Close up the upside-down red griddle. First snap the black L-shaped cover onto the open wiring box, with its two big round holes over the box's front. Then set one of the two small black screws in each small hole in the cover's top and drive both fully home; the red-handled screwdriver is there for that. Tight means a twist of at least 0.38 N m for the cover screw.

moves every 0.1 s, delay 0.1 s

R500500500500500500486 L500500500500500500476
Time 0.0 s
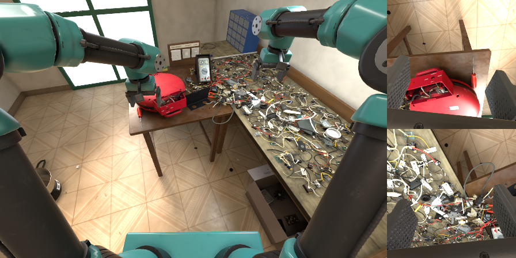C548 R575588397499600500400499498094 L453605377499600499400499499094

R497501502500498500500 L500502501499500498500
R492503506501495500500 L500504503496500495500
R483508513502490500500 L499508508493499489500
R474512520503484500500 L498512512490499482500
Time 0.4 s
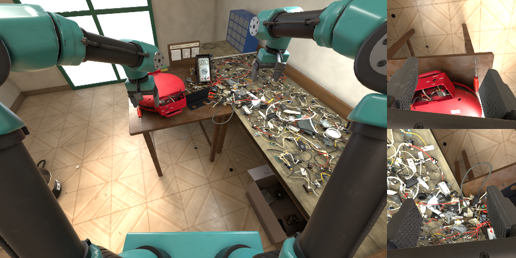C548 R572589399499600501400499493080 L453607378505600495400505499072

R465517526504479500500 L497517517488498475500
R459519530505475499500 L498518520488497470500
R456520533505474499500 L497519523491495467500
R455520534505473499500 L497519524495493466500
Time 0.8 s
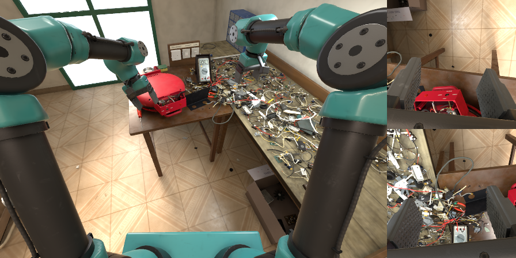C548 R557596411499600507408502460080 L452614386543588480410542491070

R456520533505473498500 L497518525500491466500
R455521534505473498500 L496517526504488467500
R455520534505473498500 L494516526508485469500
R456520533506473497500 L494516526510482471500
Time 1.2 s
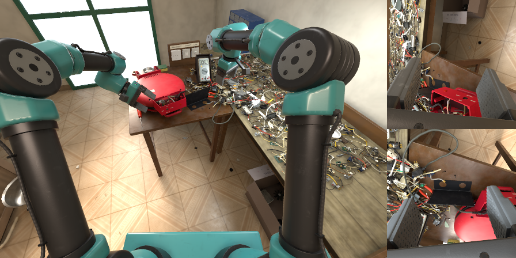C548 R537605426498599513432508427080 L451622396582556491444580481070

R455521533506473497500 L493517527513479473500
R455520533506473497500 L493516526515477476500
R455520534506473496500 L492515524514477480500
R456520534506474496500 L492513521513478485500
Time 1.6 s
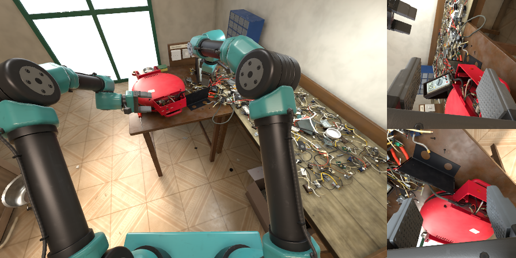C548 R517614441495598520468518407080 L448629408594519528484598488070

R459519530506476496500 L494510515510483490500
R466516526505479496500 L497506508506489494500
R469514524505482496500 L498504504503493496500
R471518522506482496500 L499502502
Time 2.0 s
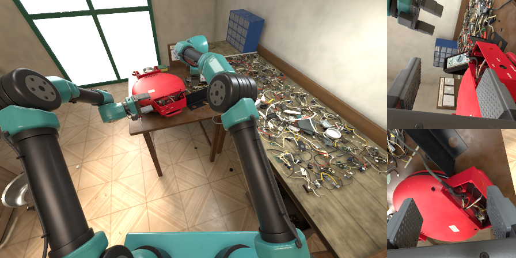C548 R500621453493596526503526403080 L446632414587501549499600499070

R475523519507481496500
R480526517506480496500 L501500500500500500500
R484531513505480495500
R490534508504482495500 L500500500
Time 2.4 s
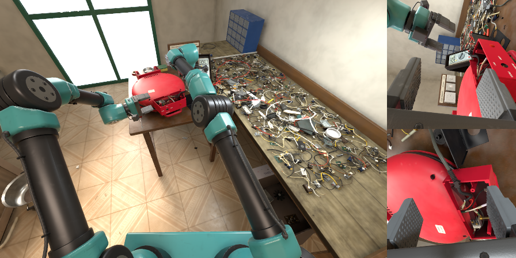C548 R490632461491594532533533411080 L445633414586500551500600500070

R496525504503487496500
R499517501501492498500
R500507500
hold
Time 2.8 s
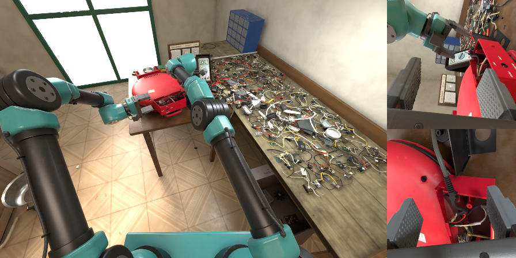C548 R488642463490594533549534420080 L445632414586500551500600500070

R500500500501500500500
hold
R501499500500500500500
hold
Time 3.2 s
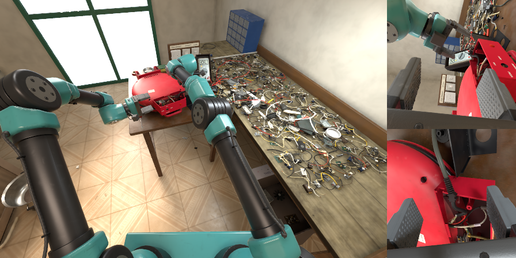C548 R488642463490593534549535420080 L445632414586500551500600500070

hold
R498502500500500501495
R496503500
R493505500499500502500
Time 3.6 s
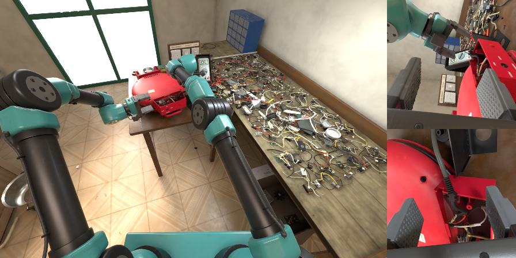C548 R488642463489593534549535420075 L445632414586500551500600500070

R491507499499500504495
R490510499500500505500
R490510500500500504495
R492511500499500503500
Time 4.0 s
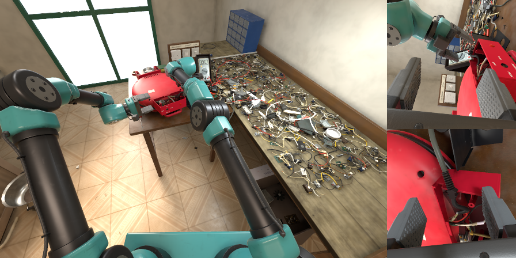C548 R484646462484593533547537420066 L445632414586500551500600500070

R495510500499500502495
R498508501500500501500
R498508501500500500495
R499509501
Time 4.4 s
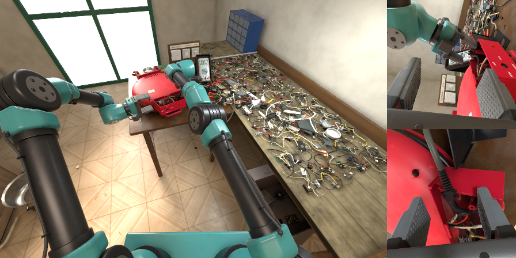C548 R482649462482593532546537419057 L445632414586500551500600500070

R499508502501500501495
R499508502501500501500
R498508503501500501495
hold
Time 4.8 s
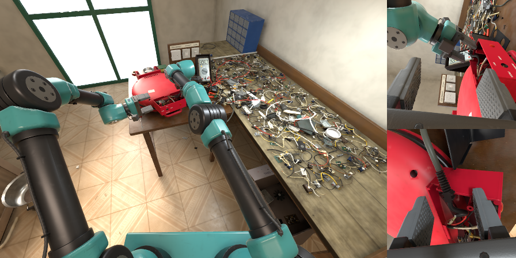C548 R482649462482593532546536419047 L445632414586500551500600500070

R498507503501500501495
hold
R498506503502500501495
hold
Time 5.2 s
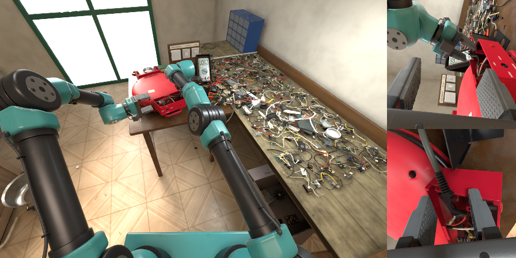C548 R482650462482593531546536419038 L445632414586500551500600500070

R498505503501499501495
hold
R499504503501500501495
hold
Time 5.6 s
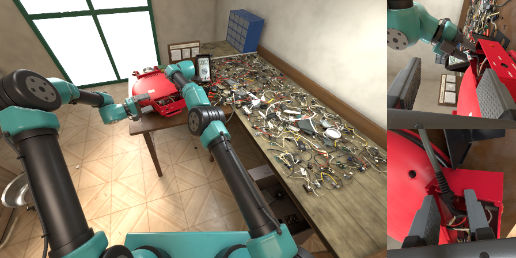C548 R482650462482593531546536419029 L445632414586500551500600500070

R499503502501500500495
hold
R500503502501500500495
hold
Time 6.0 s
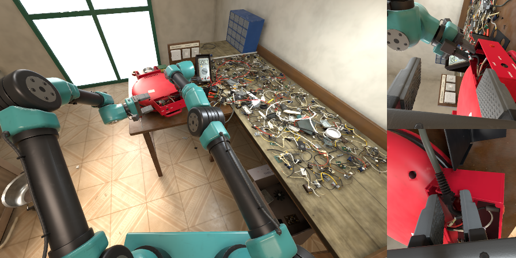C548 R482651463482593532546537419019 L445632414586500551500600500070

R500502501501500501495
hold
R500502500500500500495
hold
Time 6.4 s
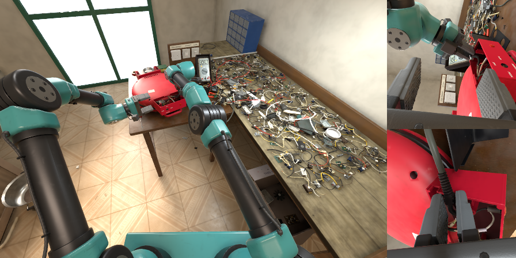C548 R482651463481593533546538420013 L445632414586500551500600500070

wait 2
R499500500500500500497
R499498500500501500497
R496497501501502501497
R493498503502503501497
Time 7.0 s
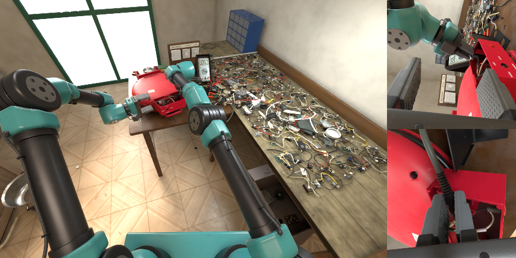C548 R481650463482593533546538419009 L445632414586500551500600500070

R492498504502504502500
R501501500500500500497
R504502498
hold
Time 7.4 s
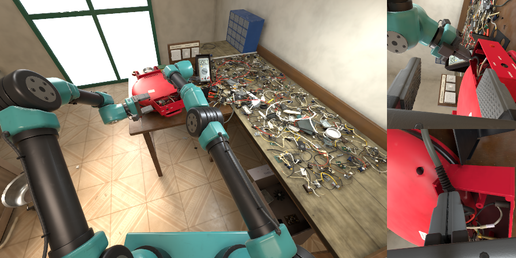C548 R480649463482592535543539419000 L445632414586500551500600500070

hold
hold
R500501500 L500500500
hold
